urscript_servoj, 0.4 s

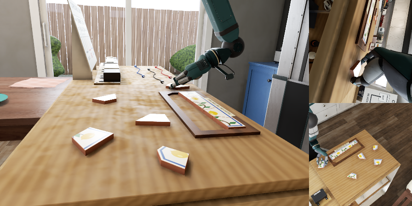R joints 8 94 116 -90 -64, 432 -73 30, 48 -61 -63, 78 62 0, 31, tips 15 14 124, 15 77 125, 7 43 72. Torso joints 936. Camera 726 674 203, -26 -92 -29, -96 26 3
servoj([0.1320, 1.6355, 2.0297, -1.5667, -1.1179])
rq_move(172)
set_thumb([0.015, 0.014, 0.124])
set_index([0.015, 0.077, 0.125])
set_middle([0.007, 0.043, 0.072])
set_torso([0.936])

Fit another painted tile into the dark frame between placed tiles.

servoj([0.1451, 1.5451, 2.0698, -1.4060, -0.9561])
rq_move(211)
set_thumb([0.015, 0.020, 0.124])
set_index([0.015, 0.071, 0.125])
set_middle([0.007, 0.043, 0.067])
